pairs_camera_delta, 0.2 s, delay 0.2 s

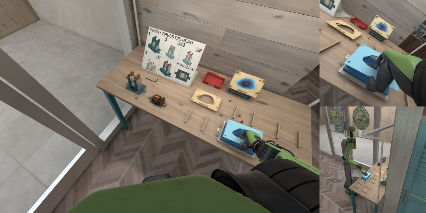R 433 190 732, -7 49 87, 46 -75 47, 15, tips 17 26 107, 18 67 107, 6 45 63, -10 43 56. Base. Head -8 58. Camera 782, 0 -53 -85

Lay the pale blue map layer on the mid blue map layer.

position x=-1 y=+4 z=+8 rotation rx=+1.4 ry=-2.2 rz=+2.2 grip=-15 thumb thumb_x=+0 thumb_y=+8 thumb_z=-4 index index_x=+1 index_y=-9 index_z=-4 middle middle_x=+0 middle_y=+0 middle_z=+0 ring ring_x=+0 ring_y=+0 ring_z=+0 | base forward=+0 left=+0 turn_left=+0.0
